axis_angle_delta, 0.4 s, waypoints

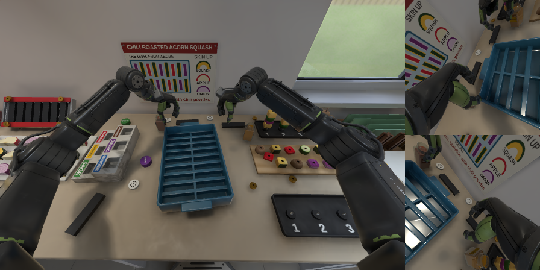R 627 -100 123, -2 -1 -100, 92 39 -2, 42, tips 15 18 124, 24 75 125, 6 75 125, -10 40 66, -21 39 60. L 617 143 126, -1 1 -100, -77 64 2, 42, tips 15 -18 125, 24 -75 125, 7 -75 125, -10 -41 66, -21 -38 59. Base. Head 0 44. Camera 107 1 513, 72 0 -70, 0 -100 0

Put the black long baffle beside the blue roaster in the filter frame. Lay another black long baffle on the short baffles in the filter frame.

right position: 6.6 -5.9 -4.2; rotation: -0.04 -0.05 -1.00 18.5; gripper: 4.2; thumb: 0.0 0.0 0.0; ring: 0.0 0.0 0.0; little: 0.0 0.0 0.0
left position: 7.2 -4.1 -1.9; rotation: 0.01 -0.01 1.00 29.0; gripper: 4.2; thumb: 0.0 0.1 0.0; index: 0.0 0.1 0.0; middle: 0.0 0.1 0.0; ring: 0.0 0.0 -0.1; little: 0.0 0.0 0.0
base: 0.0 0.0 0.0
